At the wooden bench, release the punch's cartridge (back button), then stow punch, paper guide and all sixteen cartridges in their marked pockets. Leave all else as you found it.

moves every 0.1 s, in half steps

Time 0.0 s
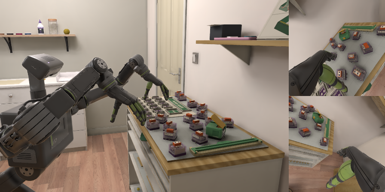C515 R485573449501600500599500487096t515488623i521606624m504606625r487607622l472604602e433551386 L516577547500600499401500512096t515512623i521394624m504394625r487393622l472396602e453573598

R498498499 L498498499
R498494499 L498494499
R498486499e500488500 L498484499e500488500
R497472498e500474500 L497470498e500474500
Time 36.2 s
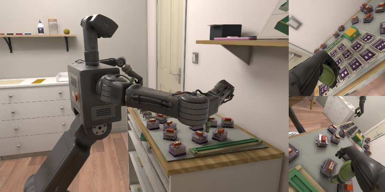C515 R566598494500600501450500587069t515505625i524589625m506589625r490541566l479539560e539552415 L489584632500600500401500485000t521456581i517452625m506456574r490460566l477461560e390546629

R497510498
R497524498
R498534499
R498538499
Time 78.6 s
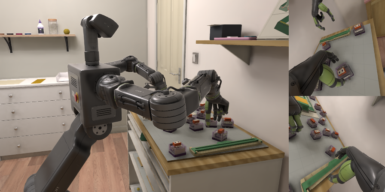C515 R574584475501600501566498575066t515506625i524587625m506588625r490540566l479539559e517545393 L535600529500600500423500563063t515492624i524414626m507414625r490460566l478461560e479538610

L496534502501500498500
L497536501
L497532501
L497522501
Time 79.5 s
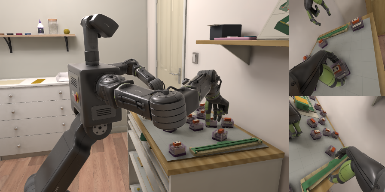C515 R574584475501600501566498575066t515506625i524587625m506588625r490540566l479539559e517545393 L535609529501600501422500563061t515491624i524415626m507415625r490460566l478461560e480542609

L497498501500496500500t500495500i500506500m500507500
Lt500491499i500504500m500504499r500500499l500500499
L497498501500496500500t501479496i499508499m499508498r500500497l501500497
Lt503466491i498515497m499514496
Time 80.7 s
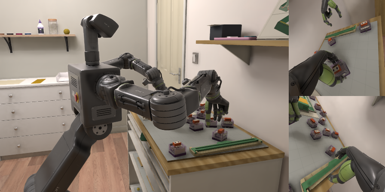C515 R574584475501600501566498575066t515506625i524587625m506588625r490540566l479539559e517545393 L533593540501600501416500554047t515484624i524422625m506422625r490459558l479460552e470533617

L479470605503484502500t501485498i499508499r500499499l500499499
L477482609503482502500t501483497m500509498l500499499
L476492611503482502500t501480497i499510499m500510498r499499499e422498540
L476496611504482500500t501478496m500511498r499499499e419502537
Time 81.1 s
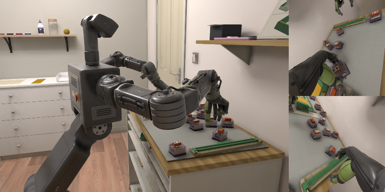C515 R574583475501600501566498575066t515506625i524587625m506588625r490540566l479539559e517545393 L528589564499600503410498543047t515484624i523422625m506422625r490458557l478458551e454532627

L478496612504482500500i499511498r500499499e423504530
L476498611503482502500r500499499e426508525
L478496612503484502500t502479496i499510498e432510519
L477498609503484502500t502480496m499510497e434512515
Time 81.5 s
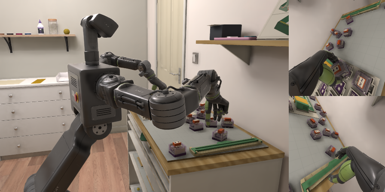C515 R574584475501600501566498575066t515506625i524587625m506588625r490540566l479539559e517545393 L524589588498600505405496531047t515484624i523422625m507422626r490457556l478458551e437534633

L476498611503482502500e438510511
L477498609503482502500e445508508
L477498609503482502500t501479496
L478498612503482502500
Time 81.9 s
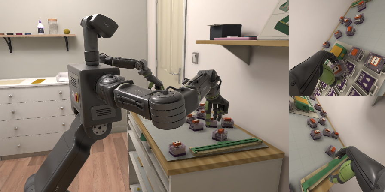C515 R574583475501600501566498575066t515506625i524587625m506588625r490540566l479539559e517546393 L519589611496600507402495518047t515484624i523422625m506422625r490457556l478458551e425536635

L478496612503482502500t501478496i500511499m500511498
L478496612503482502500
L476498611503482502500
L477498609503482502500e482498499
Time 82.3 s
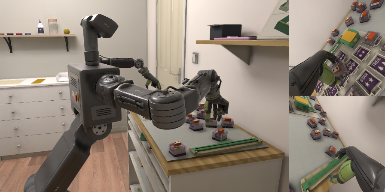C515 R574583475501600501566498575066t515506625i524587625m506588625r490540566l479539559e517546393 L514589635493599508400493504047t515484624i524422626m506422626r490457556l478458551e418539635

L477498609503482502500t500480496i499510498m500510497
L479496610503482502500i499509498
L479502610503482502500t501481497
L479504610503482502500i499509499
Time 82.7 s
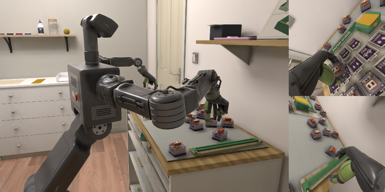C515 R574583475501600501566498575066t515506625i524587625m506588625r490540566l479539559e517545393 L510589660491599508401491491047t515484624i524422625m507422625r490457556l478458551e418539635

L478512607503484502500t501479496
L478520603503484502500
L481532586503486502500e534506501
L486542565503488502500
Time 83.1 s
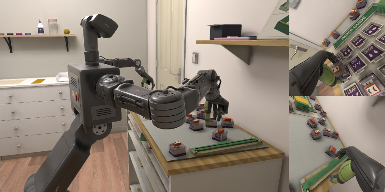C515 R573583475501600501566498575066t515506625i524587625m506588625r490540566l479539559e517546393 L505595681488599508403490479047t514484624i524422625m507422625r490457556l478458551e424541635

L492538539
L497530514
L499514502
hold
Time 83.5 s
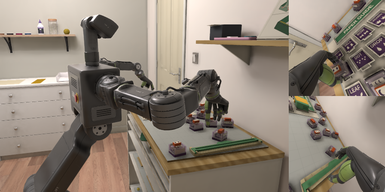C515 R573583475501600501566498575066t515506625i524587625m506588625r490540566l479539559e517546393 L505602687487599509403490476047t514484624i524422625m507422625r490457556l478458551e427543635

hold
Lt502479496
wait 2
L499496497
hold
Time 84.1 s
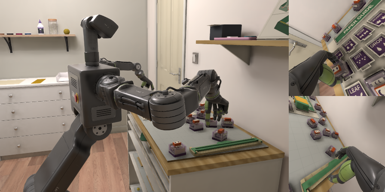C515 R573583475501600501566499575066t515506625i524587625m506588625r490540566l479539559e517546393 L505601686487599509403490476047t515484624i524422625m507422625r490457556l478458551e426543635

hold
hold
L499502497500498500500
L499506497
L498508496500498500500
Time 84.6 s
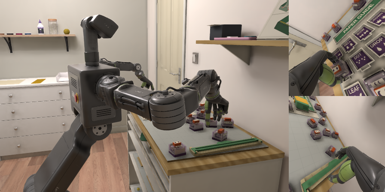C515 R573583475501600501566498575066t515506625i524587625m506588625r490540566l479539559e517546393 L505603686487599509404489475047t515484624i524422625m507422625r490457556l478458551e426544635

L499504497500498500500
L502504497
L506502494501498498500
L502504497499498495500
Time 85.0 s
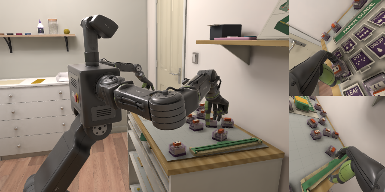C515 R573583475501600501566499575066t515506625i524587625m506588625r490540566l479539559e517546393 L506604686488599509404490474047t515484624i524422625m507422625r490457556l478458551e427544635

L493506500494500490500
L489510503489500482500
L488510505487500479500
L491506504492498486500
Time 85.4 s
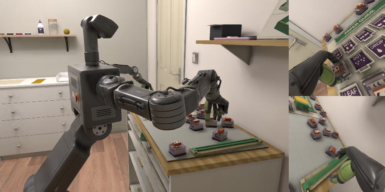C515 R573583475501600501566498575066t515506625i524587625m506588625r490540566l479539559e517546393 L504607686499600501403500474047t515484624i524422625m507422625r490457556l478458551e423547635

hold
Lt503479496m499510498
L498496499
Lt502484497i499507499m499508498
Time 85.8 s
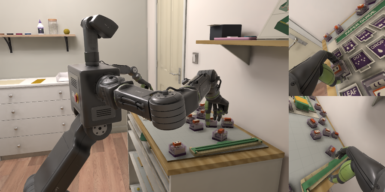C515 R574583475501600501566498575066t515506625i524587625m506588625r490540566l479539559e517546393 L504607687500600501404500474047t516484624i524422625m506422625r490457556l478458551e423548635

L498498499t500495500i500503500m500503500
Lt499501500i500499500m501499500
Lt499503500i500497500m501497500
L499494497t499504500i500495500m500495500
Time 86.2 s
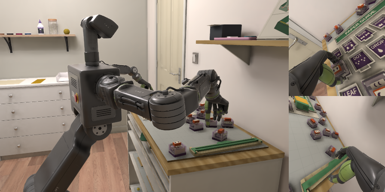C515 R573583475501600501566498575066t515506625i524587625m506588625r490540566l479539559e517546393 L504607687500600501404500474052t515487625i524420625m507420626r490457556l478458551e423548635

L498480496t500506500i500494500m500494500r500501504l500502504
L497462494t500504500i500497500m500497500r500501503l500501503
L493436484500502500500r500502506l501502506
L490418469r500501504l501501504
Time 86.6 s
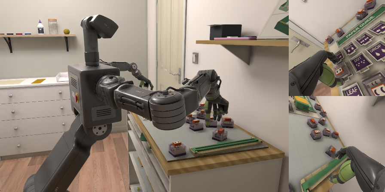C515 R574583475501600501566499575066t515506625i524587625m506588625r490540566l479539559e517546393 L503597684500600501403500474061t515491625i524416625m507416626r490459561l478461556e420546635

L484420447498504499500l500500503e452470495
L479432428498504499500t500499500r500500502l500500502
L473452415500504500500r500500502
L470470407500506500500r500500502
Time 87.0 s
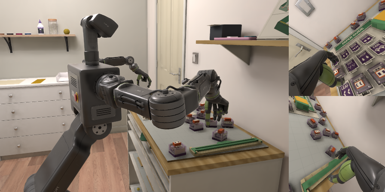C515 R573583475501600501566498575066t515506625i524587625m506588625r490540566l479539559e517545393 L498585669501600501403501477060t515491625i524416625m507416626r490459564l478461559e408541634

L472484401498506499500r500500502l501500501
L471494398497506501500
L470496400497506501500
L471496402497506501500
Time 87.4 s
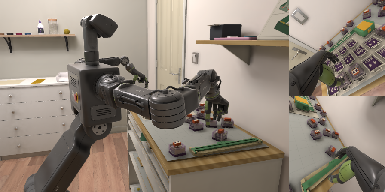C515 R573583475501600501566499575066t515506625i524587625m506588625r490540566l479539559e517545393 L492584648501600501402501481060t515491625i524416625m507416626r490459566l479461559e396544631

L473498411497506501500
L478500425500506500500
L484500447
L489500466
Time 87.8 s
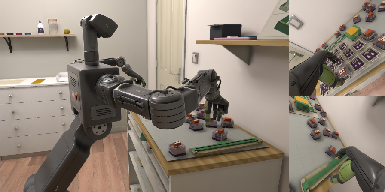C515 R573583475501600501566498575066t515506625i524587625m506588625r490540566l479539559e517545393 L488584634501600501401501484060t515491625i524416625m507416626r490459566l479461559e389545629

L495498485
hold
L500498500
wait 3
L500500500
hold
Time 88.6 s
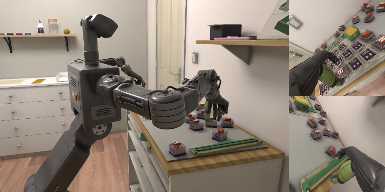C515 R573583475501600501566498575066t515506625i524587625m506588625r490540566l479539559e517545393 L488584633501600500401501484060t515491625i524416625m507416626r490459566l479461559e389546628

hold
hold
B501503501
B504513506
B509527512
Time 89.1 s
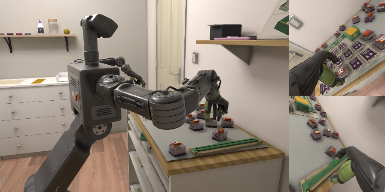C515 R573584477501600502566498575066t515506625i524587625m506588625r490540566l479539559e517545396 L487583634501600501401501484060t515491625i524416625m507416626r490459566l479461559e388546630

B514541517
B517550521
B518555523
B517555523
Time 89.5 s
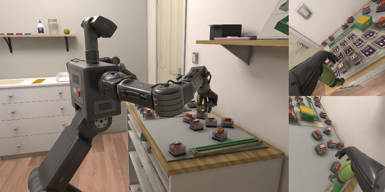C515 R570583507501600501561498579066t515506625i524587625m506588625r490540566l479539559e520545422 L475584659501600500403501478060t515491625i524416625m507416626r490459566l479461559e376546647

L501496494500502500500 B516550521
B514542518
B510530514
B505517508
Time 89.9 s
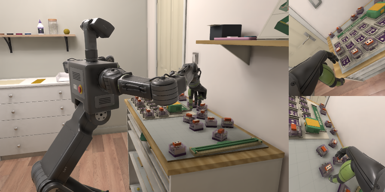C515 R566583532501600501557499582066t515506625i524587625m506588625r490540566l479539559e520545445 L463584679501600500404501473060t515491625i524416625m507416626r490459566l479461559e365546663

B503508504
B506512505
B512525511
B518539518
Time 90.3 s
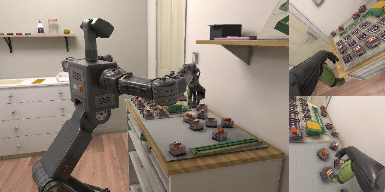C515 R566584538501600502556498583066t515506625i524587625m506588625r490540566l479539559e521545453 L460583682501600501404501472060t515491625i524416625m507416626r490459566l479461559e361546669

B522549522
B524554524
B524554524
B522548522
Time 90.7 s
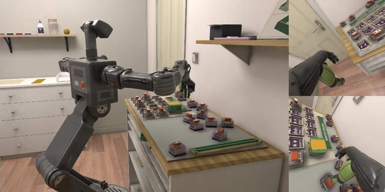C515 R560583577501600501549499587066t515506625i524587625m506588625r490540566l479539559e522545484 L443585713501600500407500464060t515491625i524416625m507416626r490459566l479461559e347546687

B519540518
B513528513
B507515507
hold
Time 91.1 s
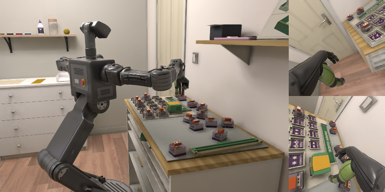C515 R556583595501600501546499589066t515506625i524587625m506588625r490540566l479539559e521546501 L434584727501600500408501461060t515491625i524416625m507416626r490459566l479461559e339546698

hold
hold
hold
hold
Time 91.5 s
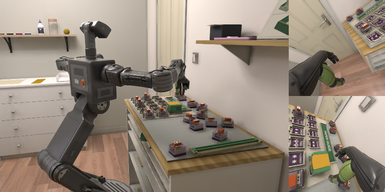C515 R556584594501600502546498589066t515506625i524587625m506588625r490540566l479539559e522545501 L435584725500600501408501461060t515491625i524416625m507416626r490459566l479461559e339546697

hold
hold
hold
hold
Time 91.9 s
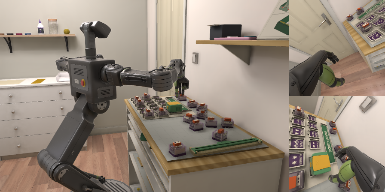C515 R556583595501600501546499589066t515506625i524587625m506588625r490540566l479539559e522545501 L434584726501600500408501461060t515491625i524416625m507416626r490459566l479461559e339546698

R512498486t500501500i500499500m500499500
R529498473499498497500t500506500i500496500m500497500
R550498453499494495500t500500499i500499500m500499500
R566498437497492494500t500499500m500499500
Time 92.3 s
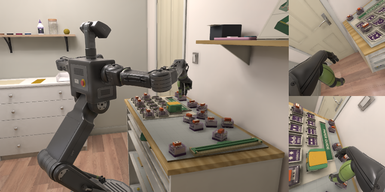C515 R562583589503600501544498590061t515510624i524585625m506586625r490540566l479539559e520546499 L434584726501600500408501461060t515491625i524416625m507416626r490459566l479461559e339546698

R577498426495492493500t500498500
R580500424496492491500
R579500426495490488500
R579498426494488487500
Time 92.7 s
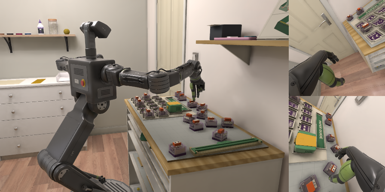C515 R579583573509600498538498592063t515507624i524586625m506586625r490540566l479539559e518547497 L434584726501600500408501461060t515491625i524416625m507416626r490459566l479461559e339546698

R579498426495488485500
R578502427495488485500
R579506426496486484500
R577510429496484484500
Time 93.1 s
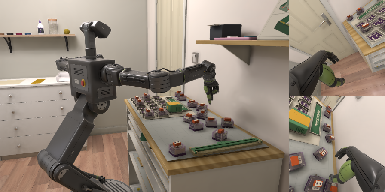C515 R597584557520598496529498596063t515507624i524586625m506586625r490540566l479539559e519546499 L434584726501600500408501461060t515491625i524416625m507416626r490459566l479461559e339546698

R575522430494484483500
R568534433494486483500
R554546446497488485500
R537552464497490489500
